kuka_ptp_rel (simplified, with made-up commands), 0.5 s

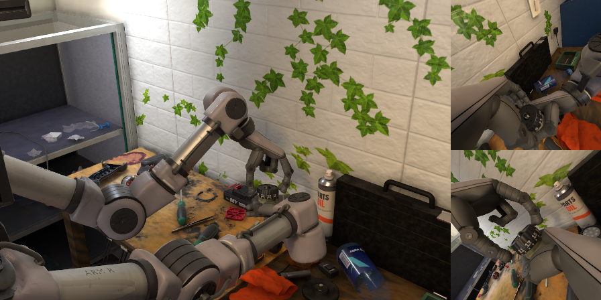R joints 53 -18 35 66 -66 7, 621 177 853, -47 87 -15, 88 44 -16, 3, tips 28 65 99, 26 108 122, 5 57 121, -11 54 122, -40 102 103. L joints 48 -9 81 8 -99 -4, 654 144 907, -13 -15 -98, -96 28 9, 58, tips 15 -10 124, 24 -83 125, 5 -84 125, -11 -40 65, -27 -38 59. Torso joints 328. Base. Camera 98 -654 1462, 44 79 -43, 86 -50 -3

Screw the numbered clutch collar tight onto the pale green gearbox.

R: PTP_REL {A1 0.12, A2 -0.01, A3 -0.23, A4 0.08, A5 0.07, A6 -0.11}
R: GRIP(0.0)
L: PTP_REL {A1 5.54, A2 -9.40, A3 -17.89, A4 -38.57, A5 -3.02, A6 50.26}
L: GRIP(57.6)
